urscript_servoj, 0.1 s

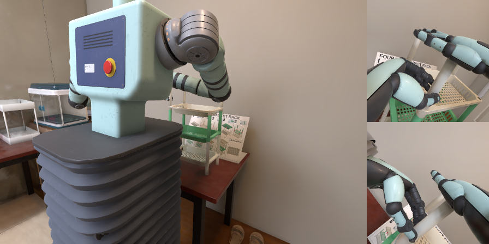R joints 67 8 -68 107 34 -113 113, 436 143 1014, 47 15 -87, 83 25 49, 24, tips 47 87 63, 22 118 84, 4 129 85. L joints 8 49 -16 119 102 -35 41, 416 136 996, -6 -96 -28, -100 8 -5, 12, tips 12 -26 104, 20 -51 106, 6 -50 105. Torso joints 282. Base. Camera -375 -476 1109, 81 53 -24, 55 -83 2
servoj([1.1661, 0.1470, -1.1906, 1.8601, 0.5874, -1.9690, 1.9713]) # right
rq_move(180) # right
set_thumb([0.047, 0.087, 0.063]) # right
set_index([0.022, 0.118, 0.084]) # right
set_middle([0.004, 0.129, 0.085]) # right
servoj([0.1450, 0.8475, -0.2839, 2.0751, 1.7856, -0.6083, 0.7218]) # left
rq_move(217) # left
set_thumb([0.012, -0.026, 0.104]) # left
set_index([0.020, -0.051, 0.106]) # left
set_middle([0.006, -0.050, 0.105]) # left
set_torso([0.282])
set_base([0.000, 0.000, 0.0000])

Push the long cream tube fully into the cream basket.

servoj([1.1608, 0.1556, -1.2256, 1.8377, 0.5468, -1.9225, 1.9832]) # right
rq_move(179) # right
set_thumb([0.047, 0.087, 0.062]) # right
set_index([0.023, 0.121, 0.080]) # right
servoj([0.1481, 0.8471, -0.2819, 2.0715, 1.7923, -0.6102, 0.7182]) # left
rq_move(255) # left
set_thumb([0.012, -0.040, 0.099]) # left
set_index([0.018, -0.041, 0.103]) # left
set_middle([0.005, -0.044, 0.103]) # left
